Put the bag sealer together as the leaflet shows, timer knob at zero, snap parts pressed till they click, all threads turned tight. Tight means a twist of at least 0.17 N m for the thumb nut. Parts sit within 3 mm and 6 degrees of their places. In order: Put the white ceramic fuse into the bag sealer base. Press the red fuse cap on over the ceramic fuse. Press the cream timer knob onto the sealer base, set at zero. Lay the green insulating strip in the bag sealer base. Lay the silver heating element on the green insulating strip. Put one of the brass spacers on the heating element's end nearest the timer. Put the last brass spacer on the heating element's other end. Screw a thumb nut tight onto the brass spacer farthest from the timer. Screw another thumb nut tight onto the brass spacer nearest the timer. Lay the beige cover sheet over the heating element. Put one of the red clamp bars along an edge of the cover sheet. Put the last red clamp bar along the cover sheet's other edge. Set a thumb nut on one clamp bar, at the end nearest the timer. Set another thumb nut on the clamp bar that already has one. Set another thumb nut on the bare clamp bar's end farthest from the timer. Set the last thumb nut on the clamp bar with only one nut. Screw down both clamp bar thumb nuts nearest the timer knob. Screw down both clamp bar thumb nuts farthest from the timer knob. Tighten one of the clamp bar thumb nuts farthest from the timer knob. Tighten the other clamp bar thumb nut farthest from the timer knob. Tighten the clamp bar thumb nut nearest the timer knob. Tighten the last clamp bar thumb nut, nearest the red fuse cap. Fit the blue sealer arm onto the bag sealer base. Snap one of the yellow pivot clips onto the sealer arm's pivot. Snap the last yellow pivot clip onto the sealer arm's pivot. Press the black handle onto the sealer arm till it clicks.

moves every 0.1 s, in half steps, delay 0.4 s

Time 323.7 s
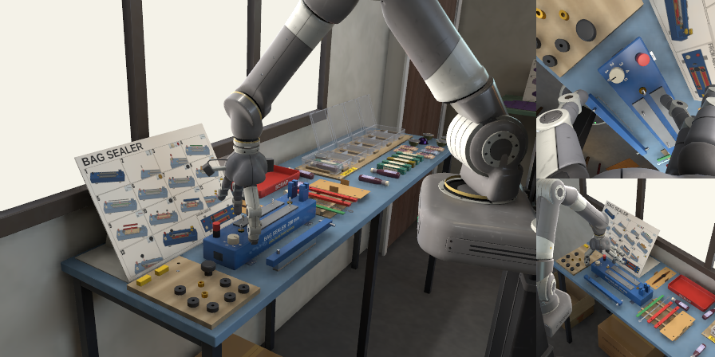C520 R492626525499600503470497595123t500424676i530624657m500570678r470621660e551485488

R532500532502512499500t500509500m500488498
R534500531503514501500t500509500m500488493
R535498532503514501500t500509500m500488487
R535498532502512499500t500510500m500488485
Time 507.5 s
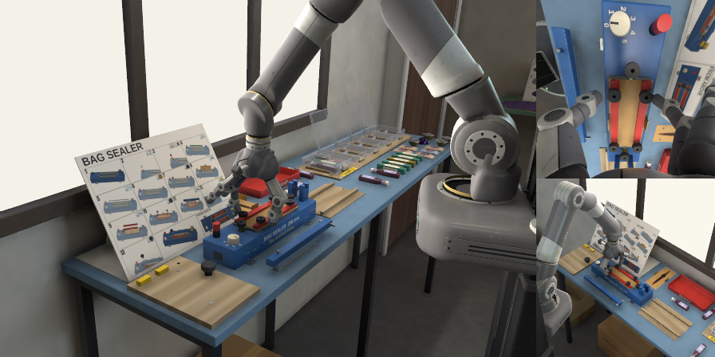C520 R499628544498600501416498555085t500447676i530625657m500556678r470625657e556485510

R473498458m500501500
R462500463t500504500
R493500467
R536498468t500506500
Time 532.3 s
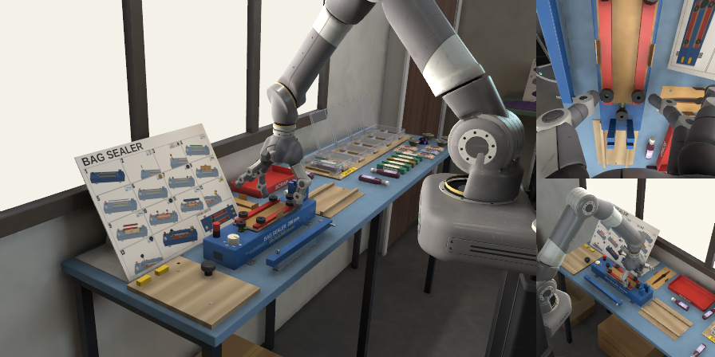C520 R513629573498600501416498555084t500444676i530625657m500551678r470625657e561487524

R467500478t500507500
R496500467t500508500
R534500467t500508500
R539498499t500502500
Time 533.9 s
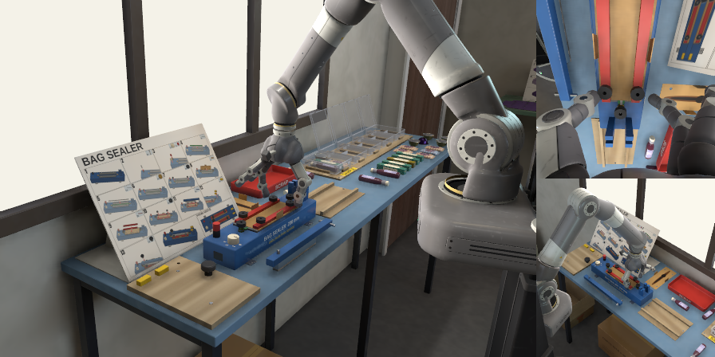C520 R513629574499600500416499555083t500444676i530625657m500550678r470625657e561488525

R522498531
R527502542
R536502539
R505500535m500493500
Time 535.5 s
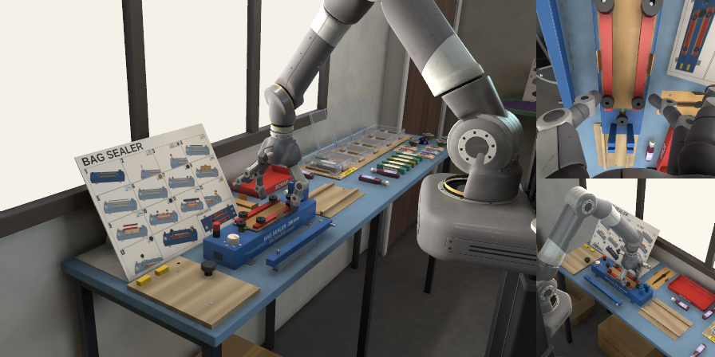C520 R513629571498600501416498555080t500448676i530625657m500550678r470625657e561487523

hold
R500498500
R500488500
R500480500
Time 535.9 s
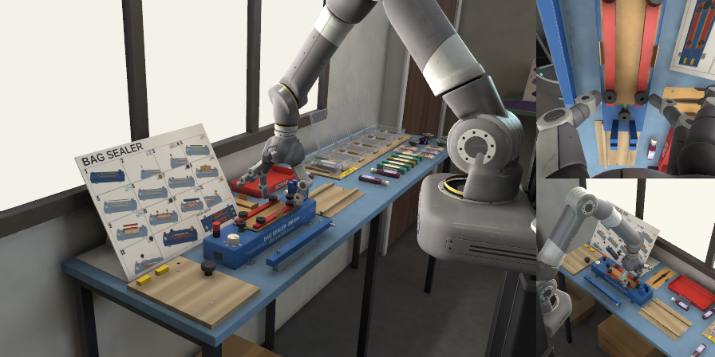C520 R514629572498600501417498555080t500447676i530625657m500551678r470625657e562487524

R500478500
R500480500t500504500m500496500
R497484502t500512500m500488500
R493486504501500502500t500512500m500488500
R490492506501502502500t500512500m500488500
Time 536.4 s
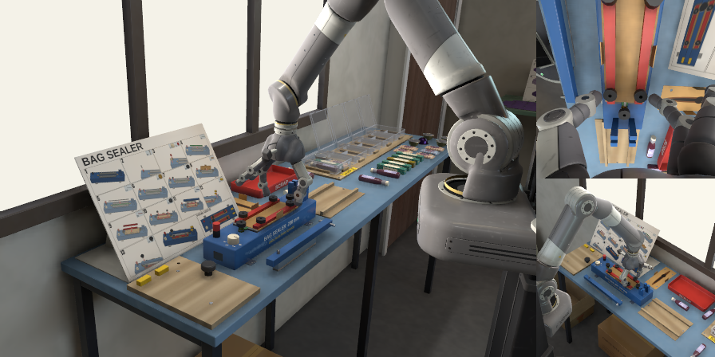C520 R514626572498600501417498555080t500447676i530625657m500551678r470625657e563485523

R488498507501504502500t500512500m500488500
R486504509502502503500t500512500m500488500
R485504510502502503500t500512500m500489500
R486502511502502503500t500504499i500499501m500494498r500499501
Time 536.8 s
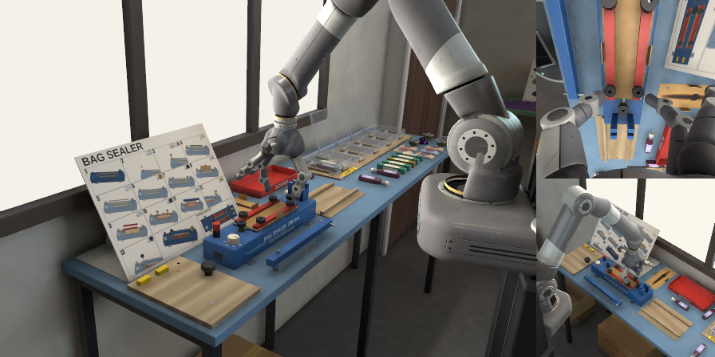C520 R513623573498600501416497555063t500455676i530625657m500542678r470625657e564484522

R486502509502502503500t500514496i500495504m500479493r500495505
R492506505t500502499i500499500m500497499r500499500
R497506502501502502500t500512497i500497503m500484495r500498502
R498504501t500498502i500503497m500508504r500503497
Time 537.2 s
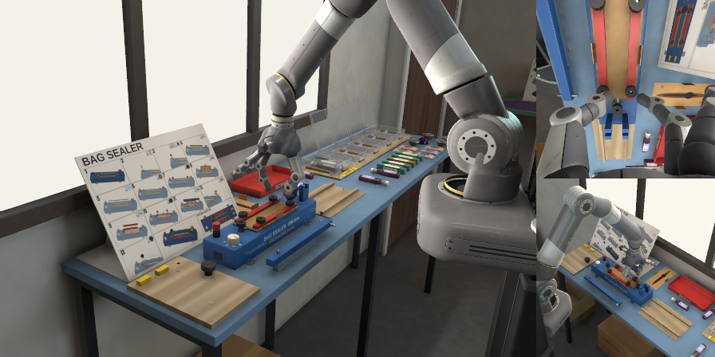C520 R510623575496600503418495557034t500470676i530625657m500527678r470625657e563485523

Rt500505499i500499501m500494499r500502498
Rt500495502i500501499m500510504r500505496
R500500500i500505496m500507502
R500502500i500505496
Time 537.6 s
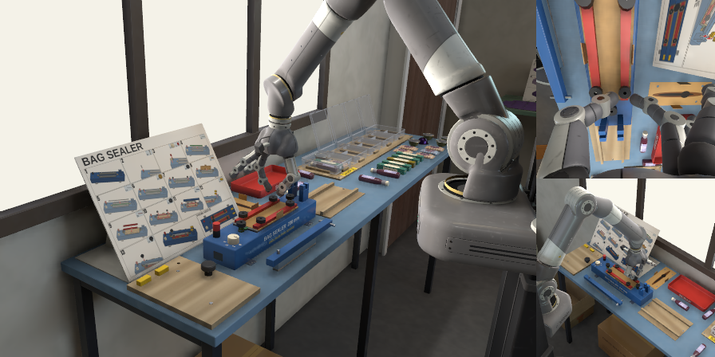C520 R508624576494600504419493558017t500476674i530622659m500516675r470620661e562486523

Ri500503497
hold
R500502500i500502498
R500508500
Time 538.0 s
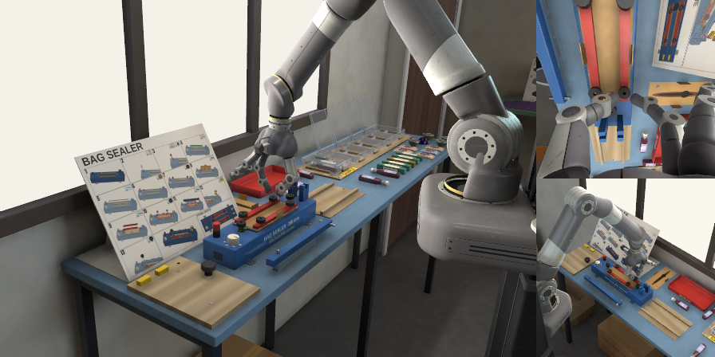C520 R508624576494600504419493558021t500476675i530621660m500520677r470622660e562486523

R500516500
R500522500
R500520500
R500512500
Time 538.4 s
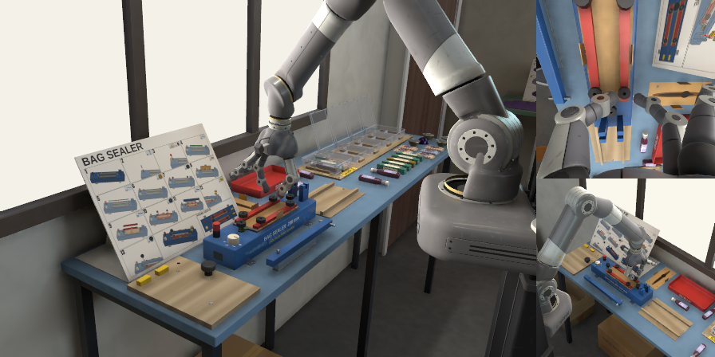C520 R508624576494600504419493558026t500474676i530622660m500523678r470623658e562486523

hold
hold
hold
Rt500504500i500502498m500495500
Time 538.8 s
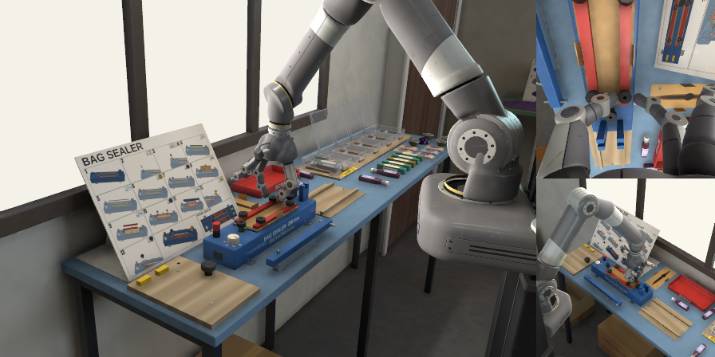C520 R508629576494600504419493558026t500474676i530623659m500524678r470623658e560488525

hold
Rt500504500m500495500
Rt500501500m500499500
Rt500511496i500500499m500483493r500499500
Rt500522490i500497502m500467483r500496503
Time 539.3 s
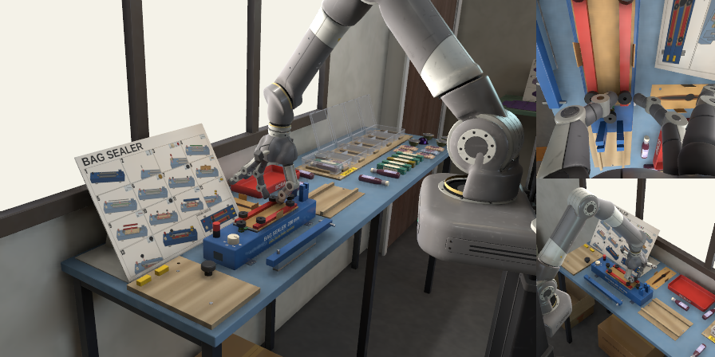C520 R508629576494600504419493558025t500474676i530623659m500523678r470623658e560488525

Rt500530485i500494505m500457474r500493506
Rt500529486i500494505m500458475r500494505
Ri500495503m500458476r500495504
Ri500496503r500495503
Ri500496502r500496503
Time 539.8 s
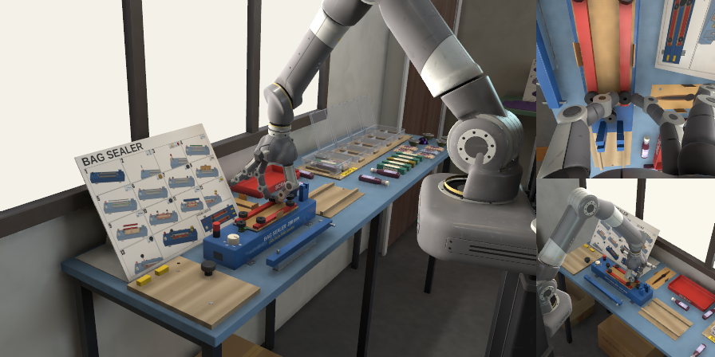C520 R508629576494600504419493558017t500478675i530617664m500518677r470617664e560488525

Ri500494504r500497502
Ri500496502r500495503
Ri500495503r500498501
R500498500500524500500r500498501
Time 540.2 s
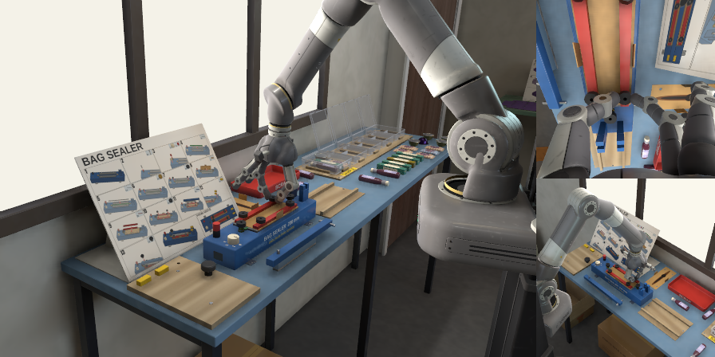C520 R508629576494600504419493558016t500478675i530611668m500518677r470611668e560488525

R500498500500568500500i500495502r500497502
R499498498502598499500
R499498498502608499500i500497501e454512449
R499498498500584500500i500495502
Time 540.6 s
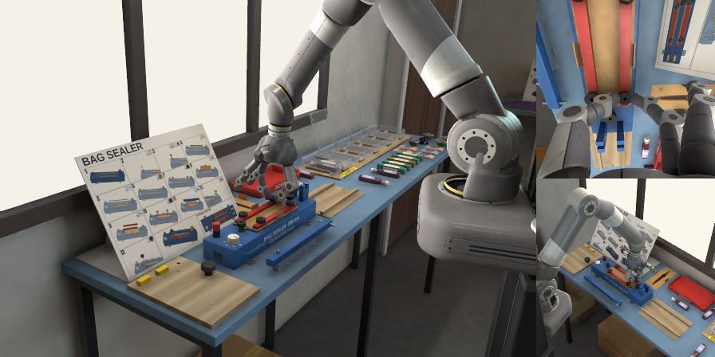C520 R508629576494600504419493558016t500478675i530605672m500518677r470606671e560488525

R500498500500540500500i500495502r500501499
hold
hold
Rt500521491m500466483r500499501
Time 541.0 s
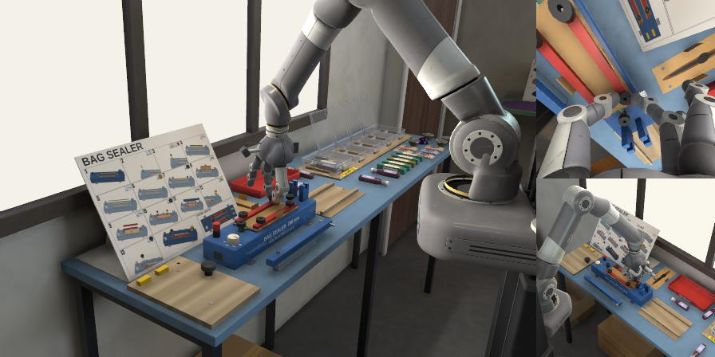C520 R508629576498600507479493597016t500478675i530599674m500518677r470603673e551490515

Rt500507498m500488496r500499501
Rt500499500i500501500m500501500
R503496501t500498500m500502500
R500484500t500497500m500503500
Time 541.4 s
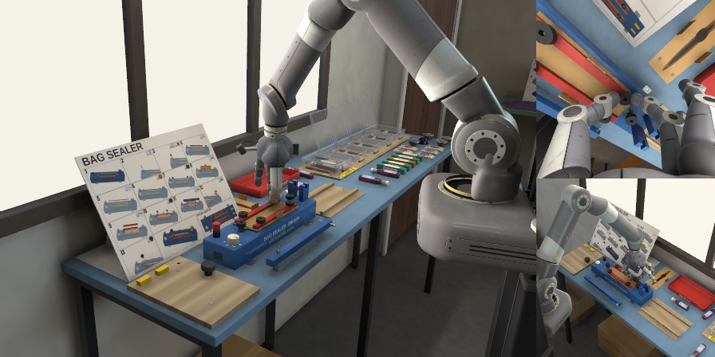C520 R508629576499600507486493599017t500478675i530595676m500518677r470604672e551491515

R500474500500504500500t500501500m500499500
R506472494500522500500t500500499i500501499m500501500r500501499
R512480493499544498500t500500501i500514492m500502500r500509494
R517490489497564499500t500499501i500517490m500503500r500511493
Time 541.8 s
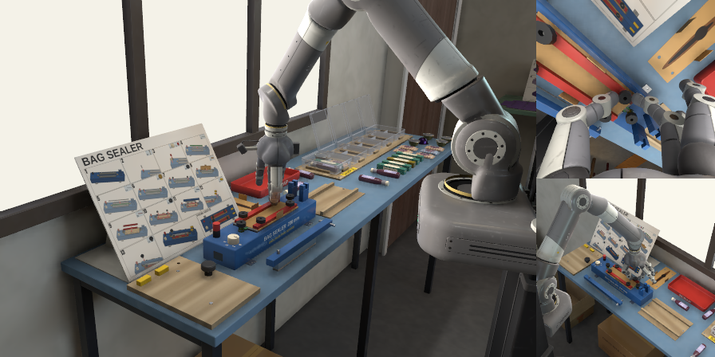C520 R508628576499600507488493599021t500476675i530596676m500521678r470603673e551490515

R522498486498576501500t500498501i500516490r500512491
R525500484498582501500i500514490r500510492
R524500485498584501500i500511492m500501500r500509493
R522500486497584499500i500508494r500509493
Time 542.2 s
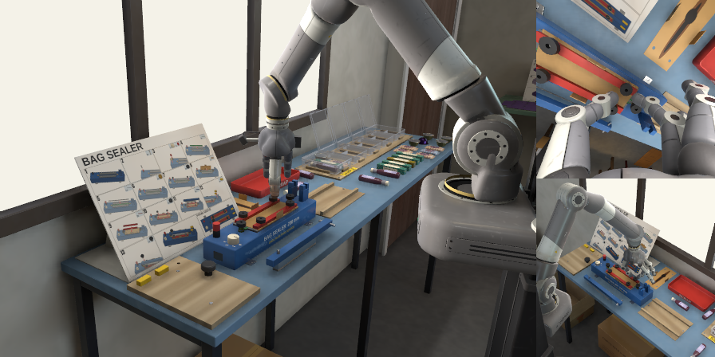C520 R510623575501600507511493599023t500476675i530603672m500522678r470608670e552488511

R524500485497582499500i500505496
R522500486500574500500
R519502488500562500500
R512504493500542500500i500501499r500501499
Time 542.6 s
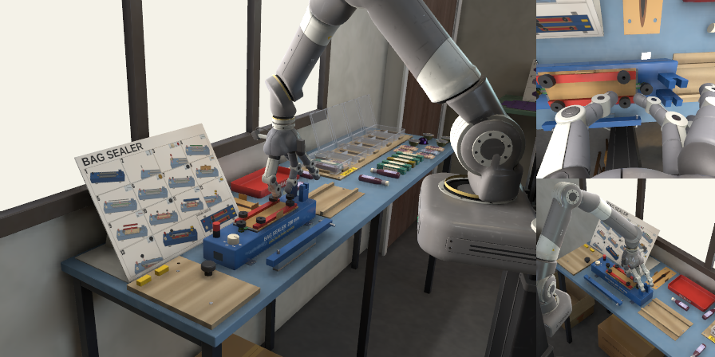C520 R516623571503600503574495567026t500474676i530622659m500524678r470622659e549489503

R505508497500522500500
R503514498500508500500
R502520499r500502498
R500522500
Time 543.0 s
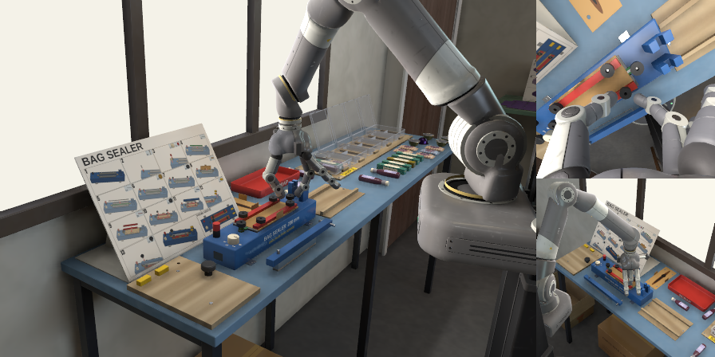C520 R520623569504600501597496526026t500474676i530624657m500524678r470624658e546490499

R500520500
R500512500500500500500
hold
hold
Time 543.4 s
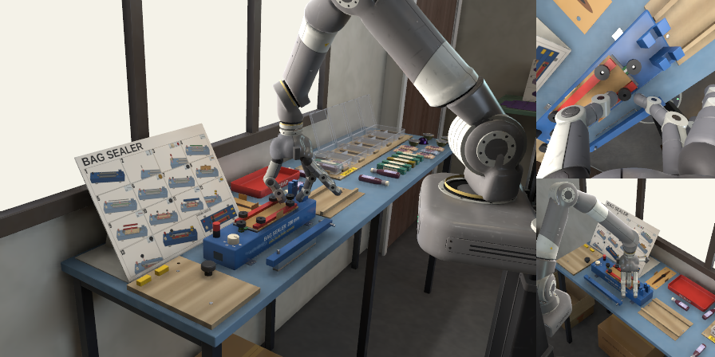C520 R520627568504600501598496522026t500474676i530624657m500524678r470623659e545491499

Rt500504500m500496500r500502498
Rt500505500m500495500
R500498500t500501500
Rt500499500m500495500
Rt500507498i500499501m500491497r500502498
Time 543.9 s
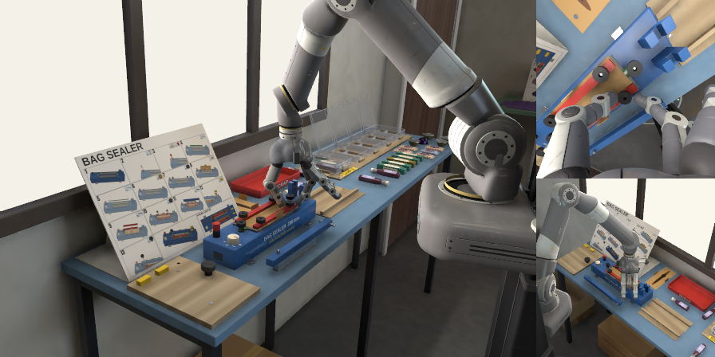C520 R520629568504600501597496522026t500474676i530624657m500524678r470623659e543493500

Rt500519493i500494505m500475489r500499501
Rt500529487i500493506m500463479r500495504
Rt500524489i500492506m500467483r500492507
Rt500525489i500492506m500465481r500491507
Ri500492506m500464481r500492506
R501498502t500525489i500492505m500463480
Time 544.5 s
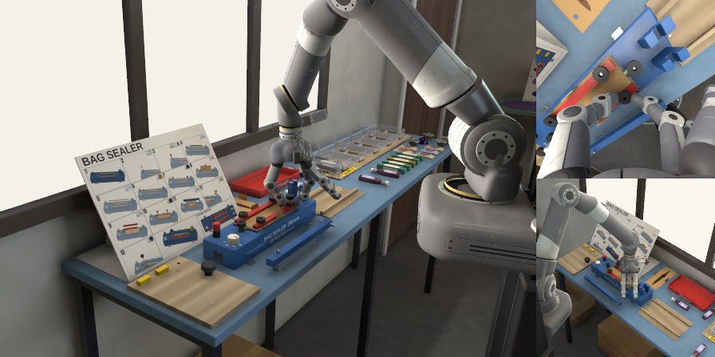C520 R520629568504600501597496522019t500477676i530623658m500519678r470621660e544493500

Rt500526488i500492505m500463479r500497502
Rt500527487i500492505m500460477
Rt500529486i500492505m500458475
R501498502501506502500i500492504
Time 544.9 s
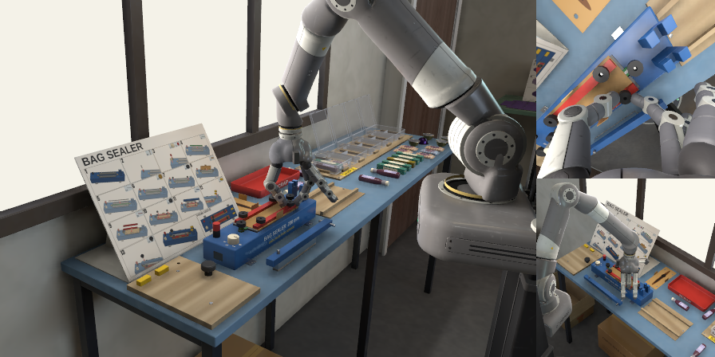C520 R520629568504600501597496522017t500478675i530613666m500519678r470612668e543493500

R501498502501542502500i500493503r500501499
R501498502500578500500i500495502
R501498502500594500500i500496502
R501498502500598500500
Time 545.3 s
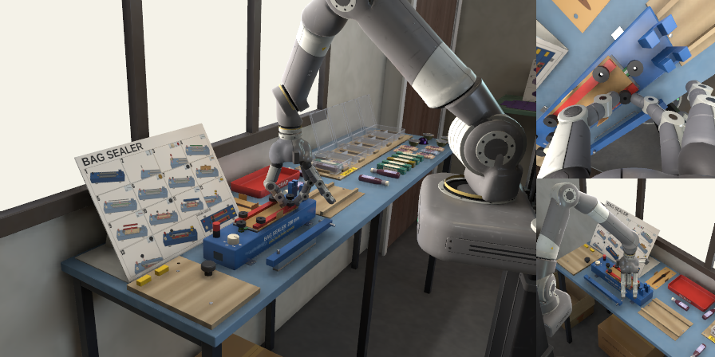C520 R520629568504600501597496522017t500478675i530603672m500518678r470607671e543493500

R501498502500598500500
R501498502500592500500
R501498502500558500500
hold
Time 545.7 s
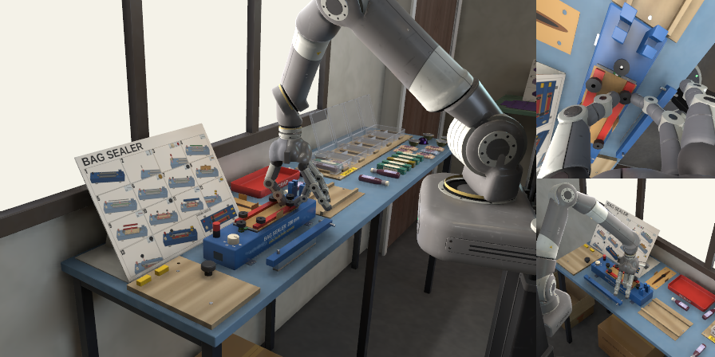C520 R520629568504600499596496474017t500478675i530596675m500518677r470603673e539497496

hold
Rt500523490m500467483r500504498
Rt500508498m500488496r500502499
Rt500499500m500501500r500499500
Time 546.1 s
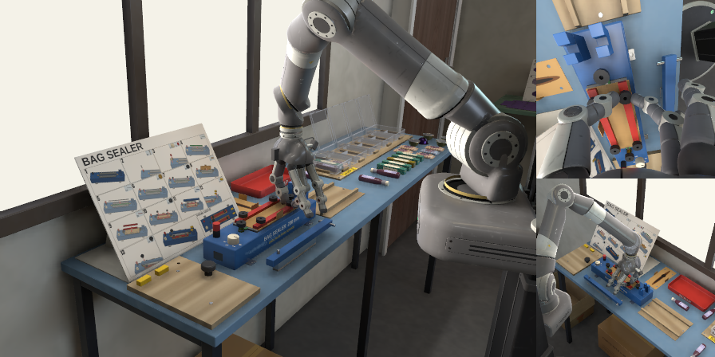C520 R520629568502600496564496423018t500478675i530594676m500519677r470603674e533503491

Rt500498500m500501500r500498501
Rt500497500m500502500
Rr500497502
Ri500504498m500501500r500501500
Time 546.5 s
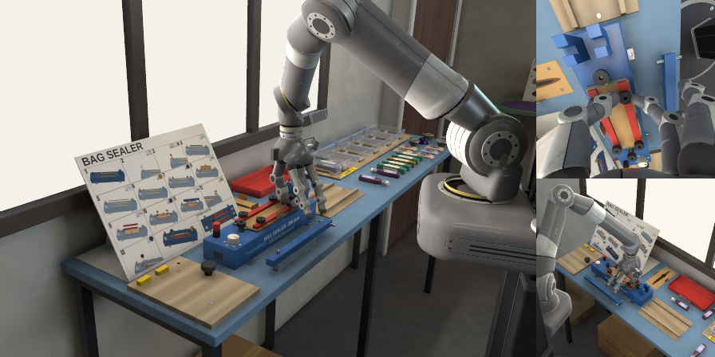C520 R520629568502600496564496423019t500478676i530594676m500520678r470605672e533503491

Rt500500499r500502499
Ri500510495r500508495
Rt500500499i500517490m500501500r500512491
Rt500499501i500519488r500516488
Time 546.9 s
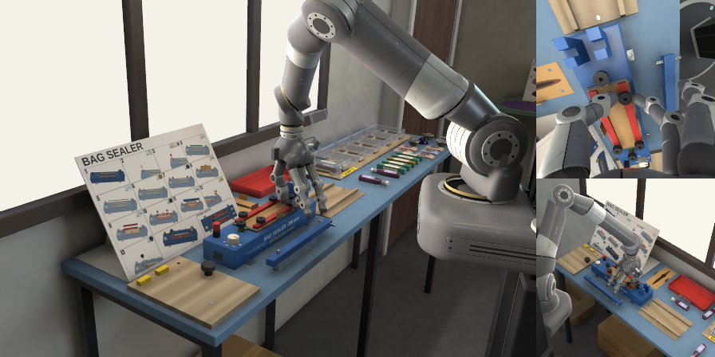C520 R520629568502600496563496423025t500474676i530594676m500522678r470602674e533503491

Ri500514490
R500500500500496500500i500511492
R500500500500468500500i500508494r500506495
R500498500500438500500r500505496
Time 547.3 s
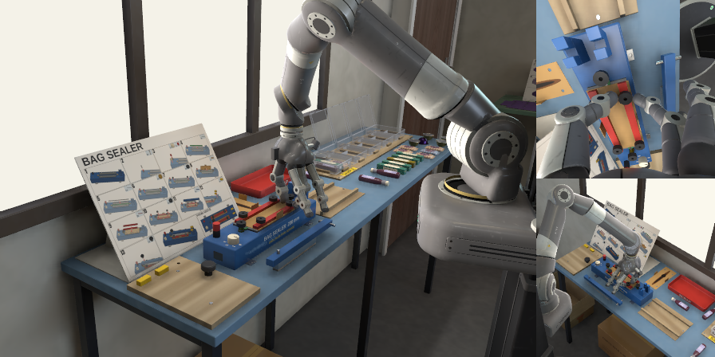C520 R520629568502600496563496423025t500474675i530608669m500523678r470609670e533503491

R500498500500426500500i500503498r500505496
R500500500500430500500t500505500m500496500r500508493
R500500500501458502500t500506500m500495500
R500498500501486502500t500506500m500495500
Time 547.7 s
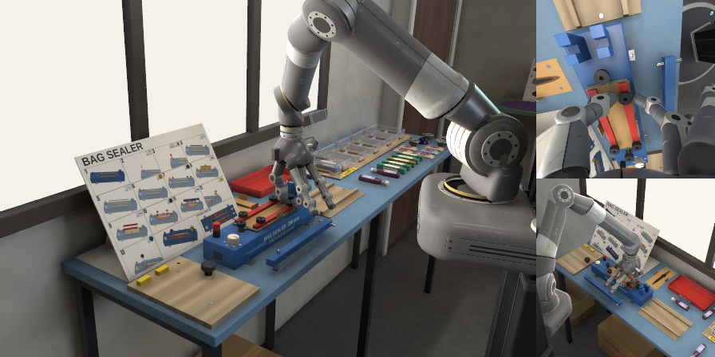C520 R520629568503600497571496430027t500473676i530622659m500523678r470617664e534502492

Rt500502499m500499499r500502498
Rt500512495i500499500m500482493r500499500
Rt500523489i500496503m500466483r500496504
Rt500531484i500493506m500456474r500493506
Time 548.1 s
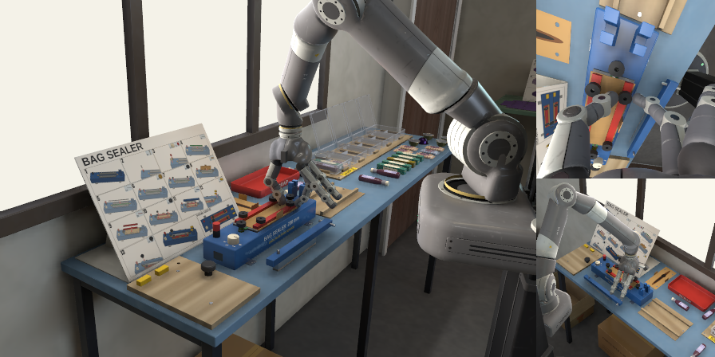C520 R520629569504600499595496470022t500476676i530623658m500521678r470623659e538497496

Rt500530485i500494505r500493506
R500498500500506500500i500495504m500457475r500492506
R502498499500534500500i500495503r500493505
R502498499500562500500i500496503r500495504
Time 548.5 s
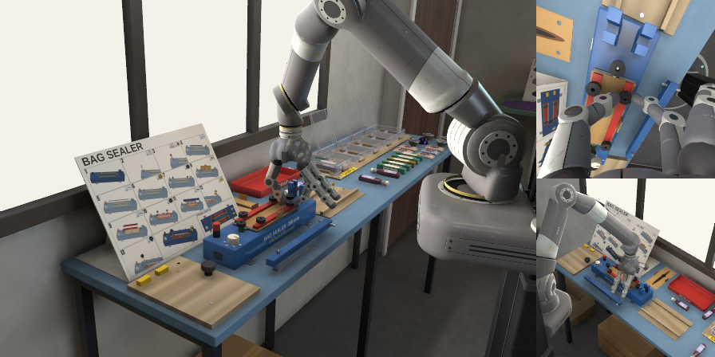C520 R520629568503600499595496471018t500478676i530619662m500519678r470620662e538497496

R501498502500574500500i500498501r500495503
R502498503500570500500r500498501
R501498502500544500500
R500498500500516500500
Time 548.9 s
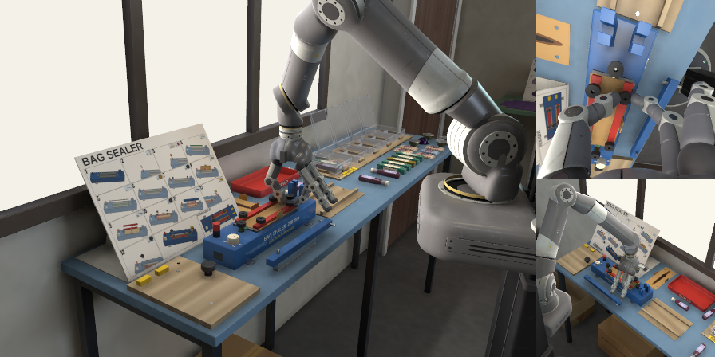C520 R520629568503600498591496460016t500479675i530610669m500518677r470611668e537498495

hold
hold
Rt500515494i500503498m500476490r500503498
Rt500499500i500501500m500499500r500501500
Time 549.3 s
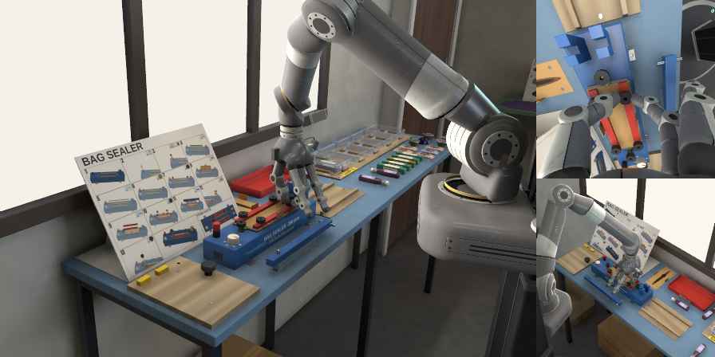C520 R520629568502600497564496423016t500479675i530603673m500519677r470603673e533503491

Rt500498500m500501500
R502498499t500497500m500502500
R502486499t500497500m500503500r500501500
R498472497500498500500t500501500m500500499
R488472481500480500500t500499500i500506497m500501500r500506497
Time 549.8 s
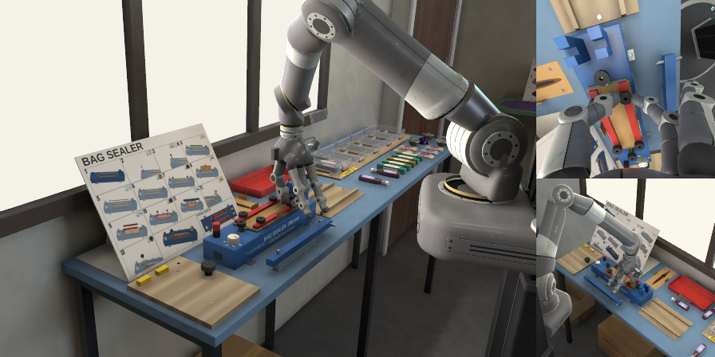C520 R520629568502600497564496423018t500478675i530603674m500520678r470602674e533503491

R475482464500460500500i500513491m500501500r500512491
R462492444500438500500i500511492m500502500r500511492
R455496429501424497500i500513490r500513490
R449498423502418499500t500499500i500511491m500501500r500511491
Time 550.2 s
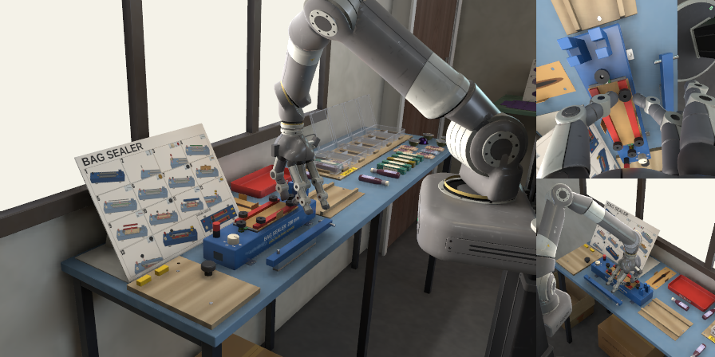C520 R520626568502600497564496423024t500475676i530604673m500522678r470604673e535501490

R448500422500418500500
R457500432497428499500r500505496
R464500447498440501500i500505496
R475504464500460500500
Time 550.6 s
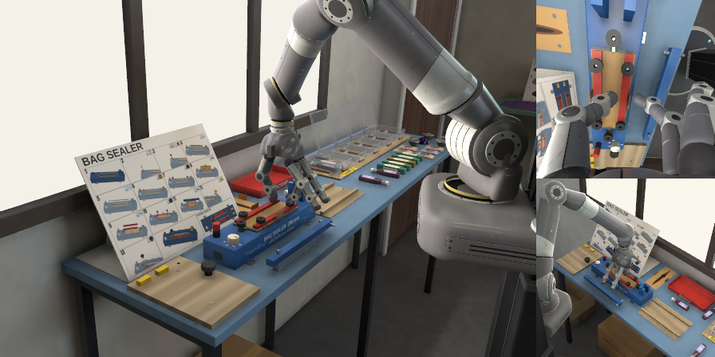C520 R512623557504600498590496457026t500475676i530614666m500523678r470616664e540496484

R486508478500480500500i500504496
R495514492498492501500
R499520498
R501522502
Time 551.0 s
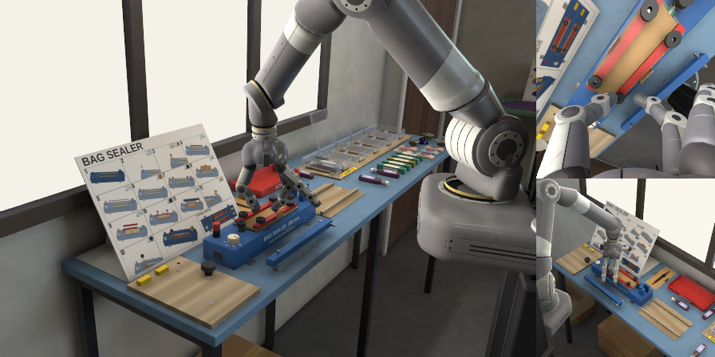C520 R502623542504600501599496512026t500474676i530621661m500524678r470624657e544492479

R501520502
hold
R502502499
hold
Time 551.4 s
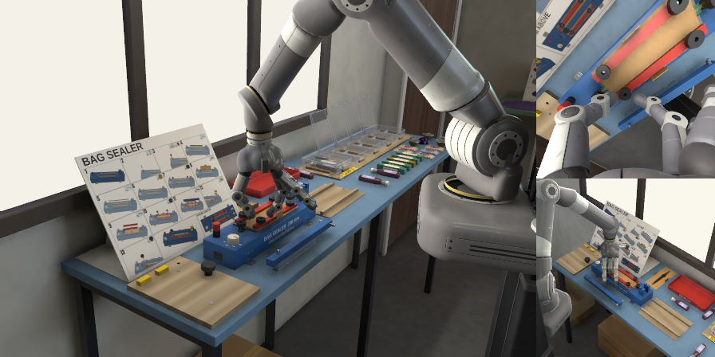C520 R500626539504600501597496522027t500474676i530624657m500524678r470625657e543493479

R500500500
Rt500504500m500496500
hold
Rt500504500m500496500
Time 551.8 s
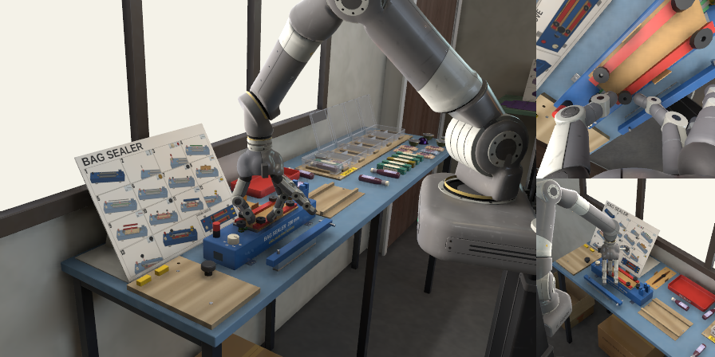C520 R501629539504600500598496522027t500474676i530624657m500524678r470625657e542494480

Rt500499500m500496500
Rt500505499i500500501m500493498
Rt500516494i500495505m500476490r500497503
Rt500527487i500493506m500462479r500493506
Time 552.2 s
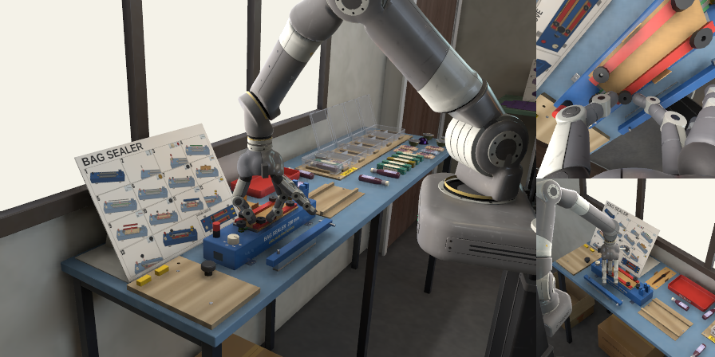C520 R501629539504600500598496522022t500476676i530624657m500521678r470625657e542494480

Rt500530485i500491508m500458475r500492507
R500500500t500530486i500492506m500458475r500490508
Ri500492506r500492506
Ri500492506r500493505
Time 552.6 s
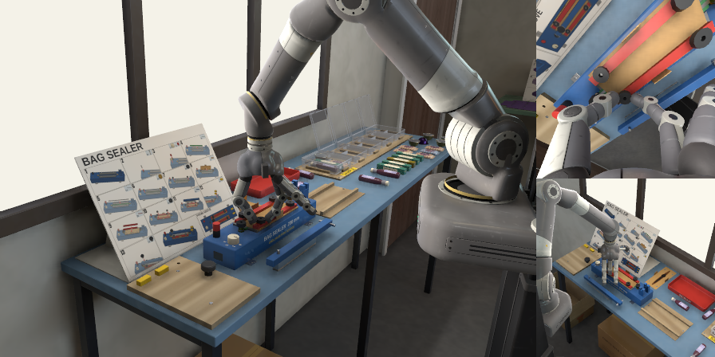C520 R501629539504600500598496522017t500478676i530623659m500518678r470623658e542494480

Ri500492505
hold
Ri500498501m500457475r500497502
R500500500500506500500i500496502
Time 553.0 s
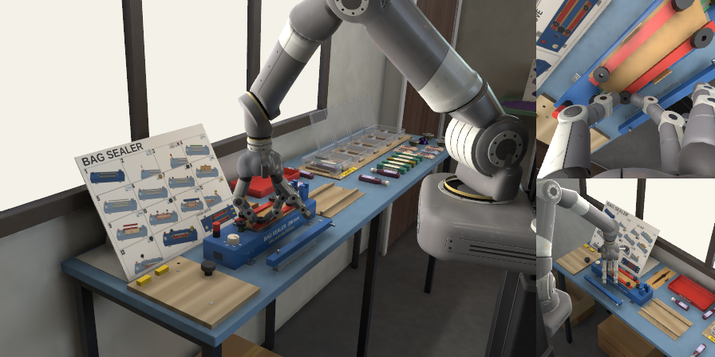C520 R501629539504600500598496522016t500479675i530612667m500518677r470612668e542494480

R500500500500536500500i500495503
R500500500500566500500
R501500502500582500500i500496502
R501500502500584500500
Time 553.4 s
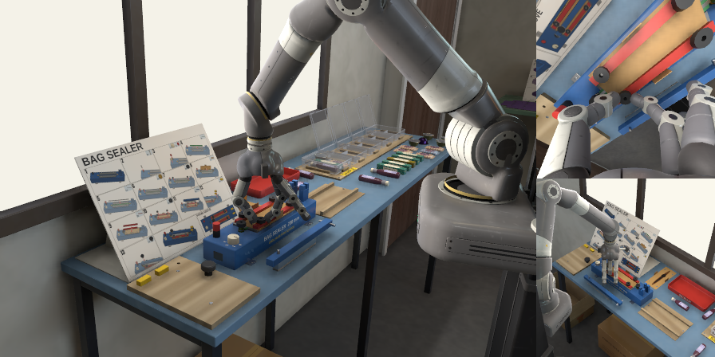C520 R501629539504600500598496521016t500479675i530606671m500518677r470608670e542494480

R501500502500584500500
R501500502500578500500i500498501
R500500500502548499500
hold
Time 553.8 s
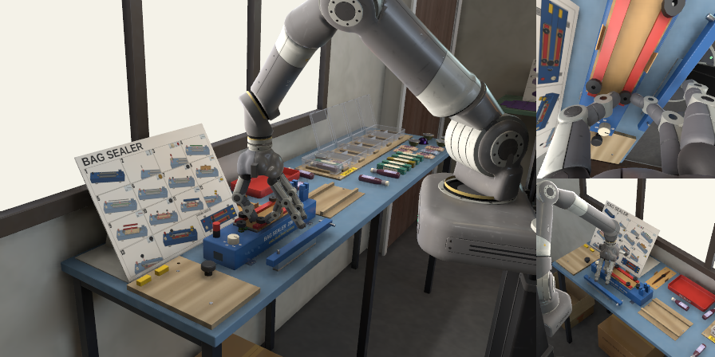C520 R501629539503600498593496463016t500479675i530599675m500518677r470607671e538499474

R500500500500502500500
hold
Rt500522491i500499500m500466483
Rt500508498m500488496
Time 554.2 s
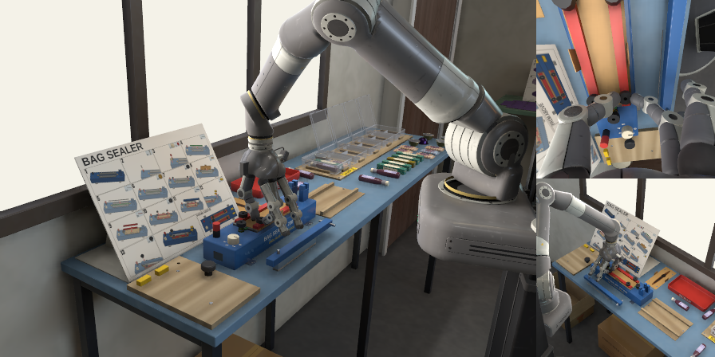C520 R501629539503600498573496432016t500479675i530598675m500518677r470607671e536503469

Rt500499500i500501500m500501500
Rt500498500i500501500m500502500
Rt500497500m500502500
hold
Rt500499499
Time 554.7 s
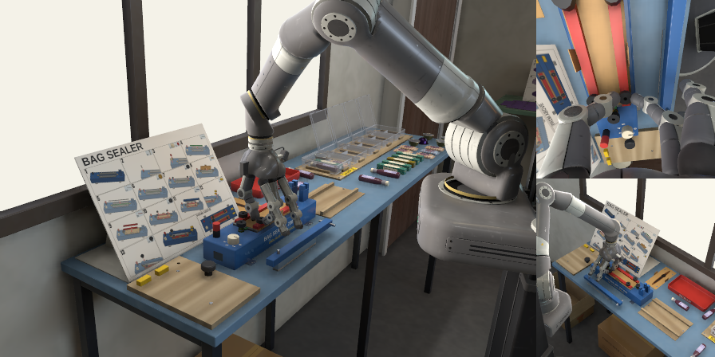C520 R501629539503600497574496433018t500478675i530597676m500519678r470607671e536503469

hold
Rt500501500
Rt500501500
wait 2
R501500502500496500500
R500500500500468500500
R500500500500438500500
R500498500500426500500
